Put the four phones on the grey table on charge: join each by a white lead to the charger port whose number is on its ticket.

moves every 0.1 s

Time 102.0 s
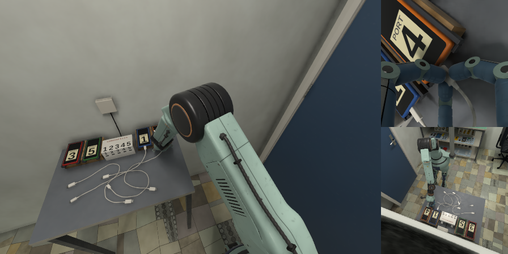C544 R458667389482580557524560424008t500493629i511508632m488508631e502549311

R498501506
R498501506
hold
R499501503
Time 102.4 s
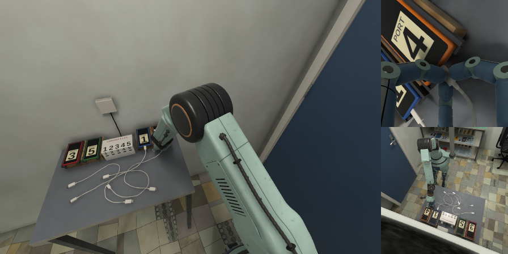C544 R458667389482580557524560424008t500493629i511508632m488508631e502549311

R499501502t500502500m521491482
R500501501
R500501500t500501500i483492486m516493487
R500501500t500501500i494497496m506498496
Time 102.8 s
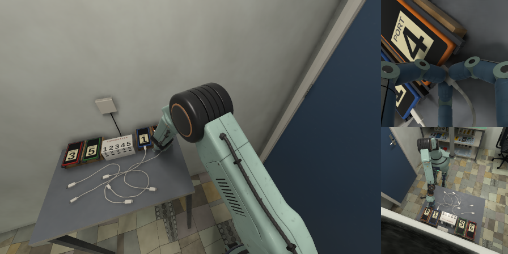C544 R458667389482580557524560424008t500492629i511508632m488508631e503549311

R500500500t500499500i501501500m499501500
R501499499t500497500i502502500m497502500
R501497498t500495500i504503500m496503500
R501495496
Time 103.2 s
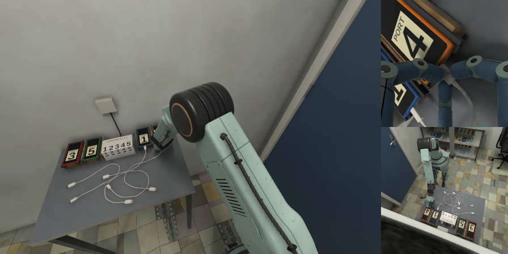C544 R458666388482580557524560424013t500490629i514509632m486509631e503548310

R502495494
R503496492t500496502m500500501
R503498492t500495503i501500501m500499501
R502499495t500495503
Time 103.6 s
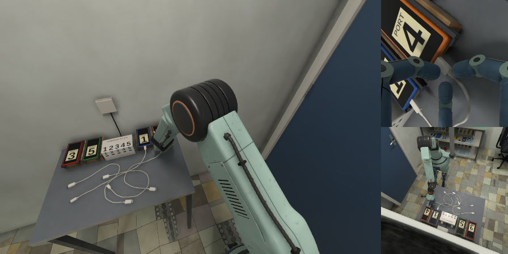C544 R459665385482580557524560424019t500485631i516510632m484510632e504546308

hold
Ri500499500
Rt500499500m499500500
R500499500
R501494498
